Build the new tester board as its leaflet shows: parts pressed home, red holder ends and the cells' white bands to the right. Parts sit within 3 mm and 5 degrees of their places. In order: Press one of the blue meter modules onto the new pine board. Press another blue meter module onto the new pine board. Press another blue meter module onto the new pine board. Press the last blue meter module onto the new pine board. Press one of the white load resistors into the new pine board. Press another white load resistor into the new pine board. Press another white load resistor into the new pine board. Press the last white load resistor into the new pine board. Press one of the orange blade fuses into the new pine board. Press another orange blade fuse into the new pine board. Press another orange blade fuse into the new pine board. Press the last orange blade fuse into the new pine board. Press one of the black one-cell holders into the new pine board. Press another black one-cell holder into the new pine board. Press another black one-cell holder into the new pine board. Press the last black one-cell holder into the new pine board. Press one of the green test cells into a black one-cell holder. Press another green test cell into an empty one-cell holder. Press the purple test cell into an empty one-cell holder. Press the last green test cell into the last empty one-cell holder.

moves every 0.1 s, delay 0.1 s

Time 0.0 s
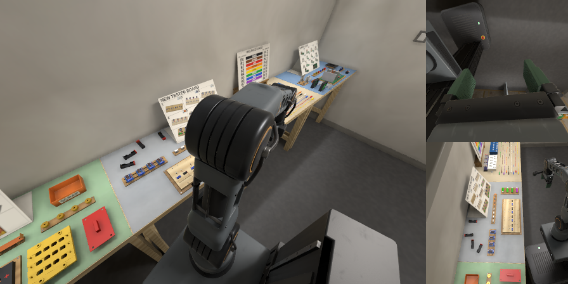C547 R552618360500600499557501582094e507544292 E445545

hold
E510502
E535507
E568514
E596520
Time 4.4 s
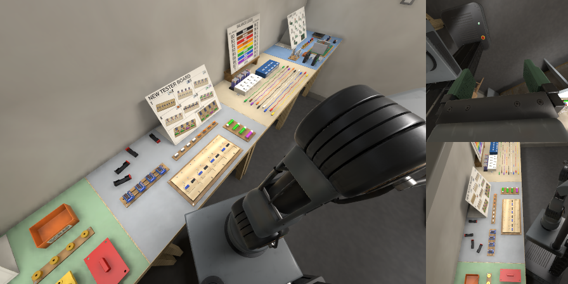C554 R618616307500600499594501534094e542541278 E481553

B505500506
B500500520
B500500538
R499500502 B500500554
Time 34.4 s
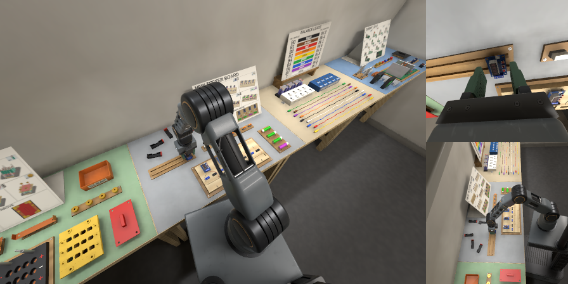C554 R468686365500600500585500553047e498567322 E481553

R500510500
R500506500
R500504500
hold
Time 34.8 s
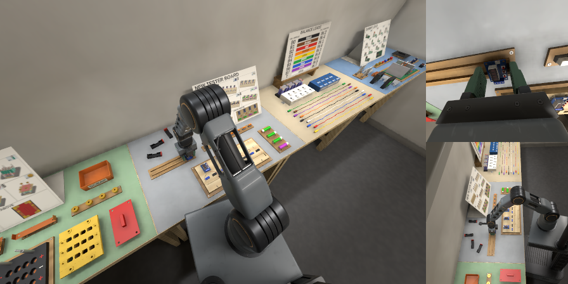C554 R468689365500600500585500553047e496570324 E481553

hold
R500501500500500500460
R500501500500500500460
R500501500500500500460
R500501500500500500460
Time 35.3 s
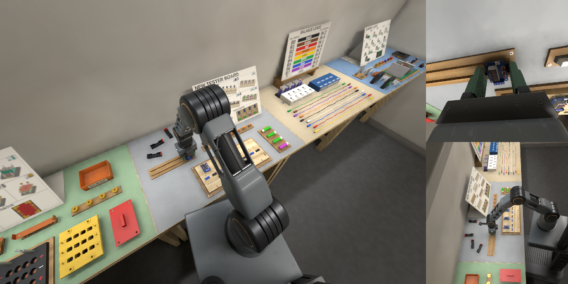C554 R468690365500600500585500553041e496570324 E481553

R499501500500499500490
R500501500500500500490
R500499500500500500490
R500491500
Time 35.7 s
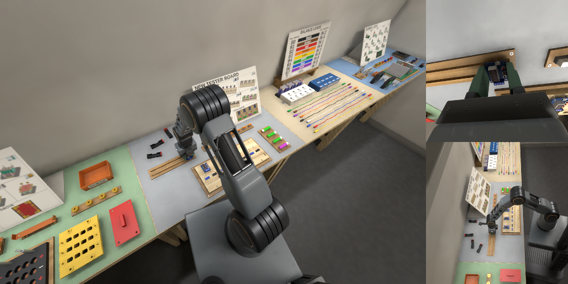C554 R468690365500600500585500553036e496570324 E481553

R502481500
R514477502
R526478505
R539486508
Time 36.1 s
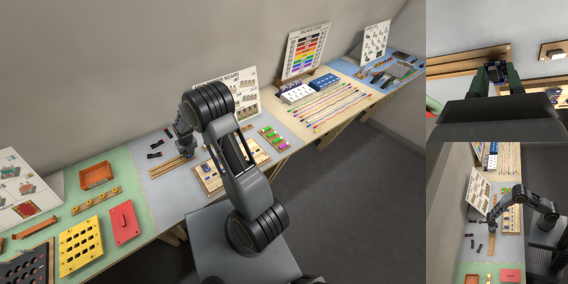C554 R470683365500600500585500553036e499566322 E481553

R548494510
R551499510
R552500510
R552500510
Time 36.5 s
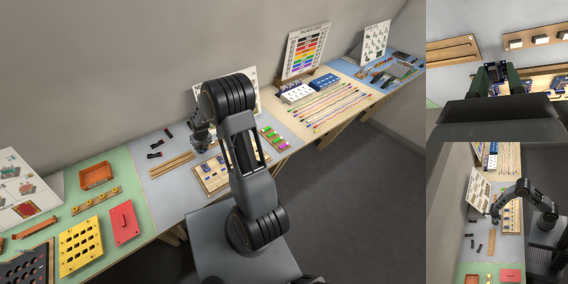C554 R489679369499600500585501553036e510561322 E481553

R552500510
R552500511
R552500511
R552500510
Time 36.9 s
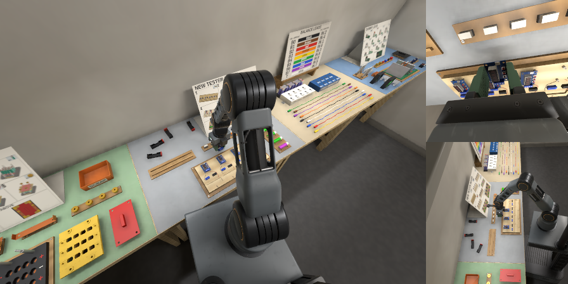C554 R511679374499600500585501553036e521560325 E481553

R552500510
R552500511
R551501510
R544503509
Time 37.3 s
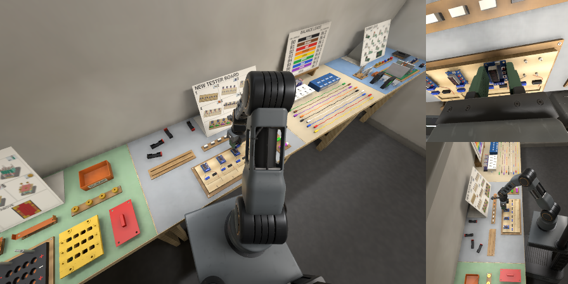C554 R534679378499600499585501553036e533561327 E481553

R536506507
R523509505
R512510503
R505507501
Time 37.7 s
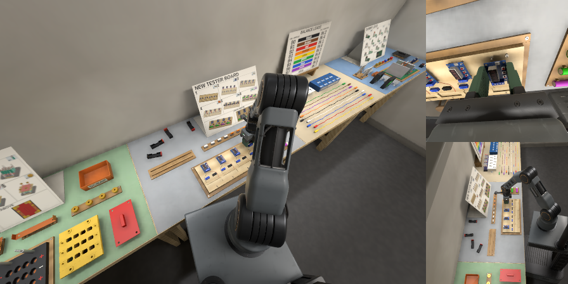C554 R549681381499600499585501553036e541565329 E481553

hold
hold
hold
hold
R499502501
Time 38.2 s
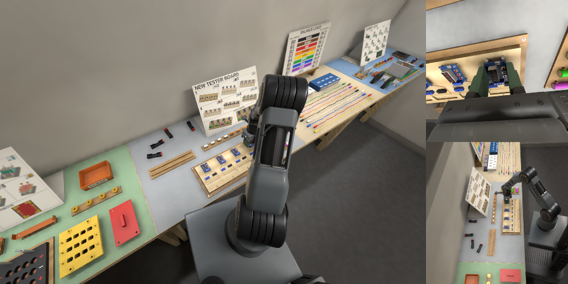C554 R550683382500600500585500553036e541566331 E481553

R499504501
R499505500
R500504500
R500505500
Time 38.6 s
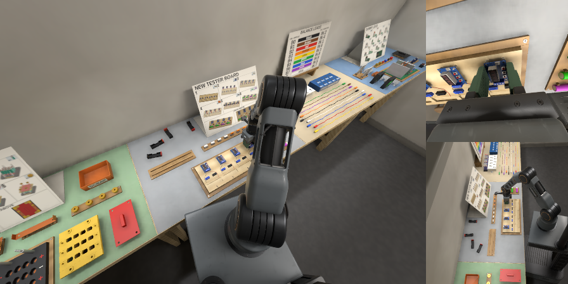C554 R550685382500600499585501553036e541567331 E481553

R500506500
R500506500
R500508500
hold
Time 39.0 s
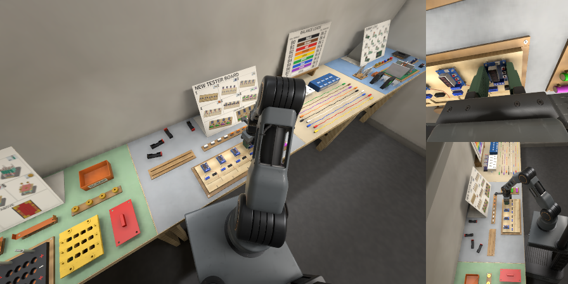C554 R550686382500600500585500553036e542567333 E481553

hold
R500504500
R500502500
R500501500
hold
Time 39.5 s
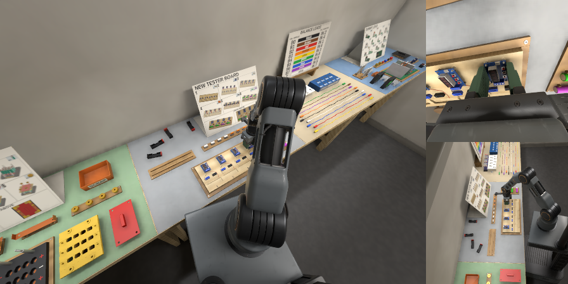C554 R550686382500600500585500553036e542567332 E481553

hold
R500501500500500500511
hold
hold
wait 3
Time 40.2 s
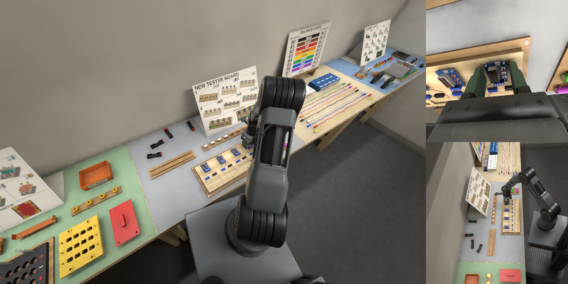C554 R550686382500600500585500553047e542568332 E481553

R499495500
R499486500
R490481500
R475484500
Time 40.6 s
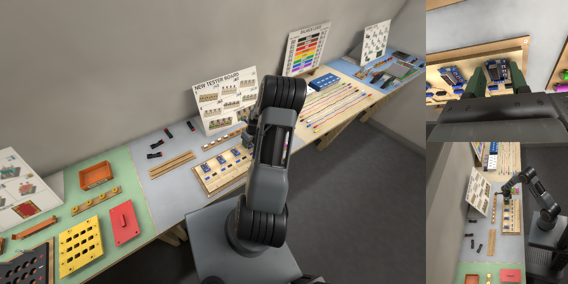C554 R550684382500600500585500553047e541566331 E481553

R461490500500500500484
R454496500
R452499500
R451500500
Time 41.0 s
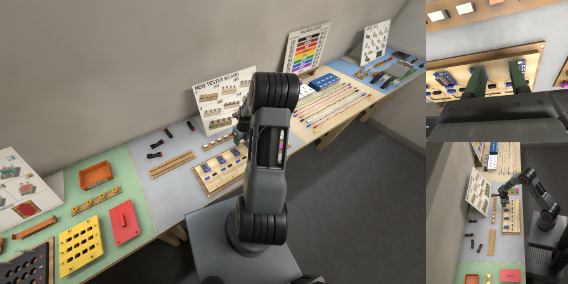C554 R535679382500600500585500553047e533562328 E481553

R450500500
R451500499
R451500499
R451501500
